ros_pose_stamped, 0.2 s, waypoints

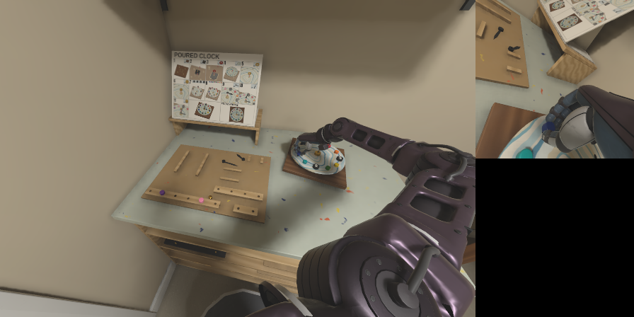R 399 -562 73, 7 1 -100, 100 6 7, 10, tips 13 28 104, 20 50 105, 5 50 105, -8 36 47, -19 35 42. Base. Head -34 44. Camera 118 -50 530, 60 -40 -69, -56 -83 0
pose: {position: {x: 0.3990, y: -0.5621, z: 0.0734}, orientation: {x: 0.683, y: 0.729, z: 0.030, w: 0.022}}
gripper: {position: 0.0095}
thumb: {thumb_x: 0.0127, thumb_y: 0.0280, thumb_z: 0.1042}
index: {index_x: 0.0196, index_y: 0.0504, index_z: 0.1048}
middle: {middle_x: 0.0046, middle_y: 0.0499, middle_z: 0.1049}
ring: {ring_x: -0.0081, ring_y: 0.0357, ring_z: 0.0470}
little: {little_x: -0.0185, little_y: 0.0354, little_z: 0.0423}
base: {forward: 0.0000, left: 0.0000, turn_left: 0.000}
head: {pan: -0.591, tilt: 0.760}

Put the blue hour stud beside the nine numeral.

pose: {position: {x: 0.3978, y: -0.5668, z: 0.0702}, orientation: {x: 0.683, y: 0.729, z: 0.027, w: 0.023}}
gripper: {position: 0.0000}
thumb: {thumb_x: 0.0140, thumb_y: 0.0447, thumb_z: 0.0983}
index: {index_x: 0.0183, index_y: 0.0426, index_z: 0.1019}
middle: {middle_x: 0.0045, middle_y: 0.0421, middle_z: 0.1012}
ring: {ring_x: -0.0082, ring_y: 0.0352, ring_z: 0.0466}
little: {little_x: -0.0183, little_y: 0.0354, little_z: 0.0423}
base: {forward: 0.0000, left: -0.0001, turn_left: 0.000}
